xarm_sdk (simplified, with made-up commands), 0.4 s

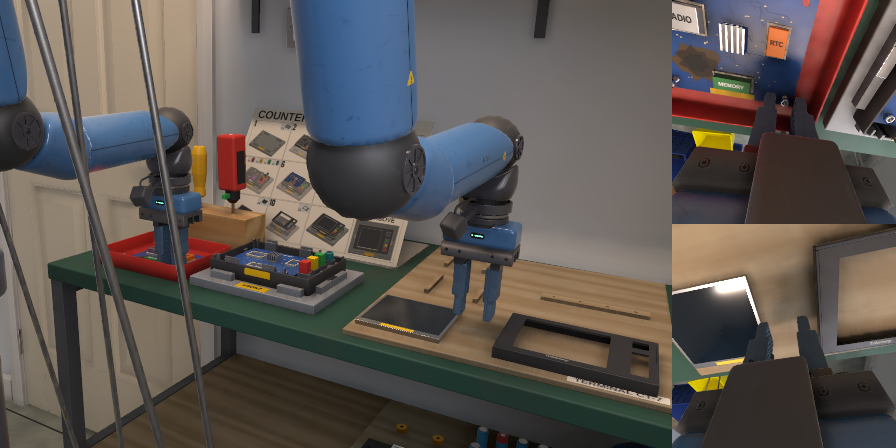R 477 -258 49, 0 0 -100, 0 -100 0, 30. L 447 255 26, 0 0 -100, 2 -100 0, 20. Base. Camera -306 -431 357, 87 43 -25, 46 -89 4
right.set_servo_cartesian([477.0, -258.3, 48.7, 179.8, -0.2, -0.1])
right.set_gripper_position(271)
left.set_servo_cartesian([446.9, 255.4, 26.0, 179.9, -0.1, 1.4])
left.set_gripper_position(179)
base.move(0.0, 0.0, 0.0)

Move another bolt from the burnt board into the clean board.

left.set_servo_cartesian([447.1, 255.4, 25.7, 179.9, -0.1, 1.4])
left.set_gripper_position(25)
base.move(-0.1, 0.0, 0.0)
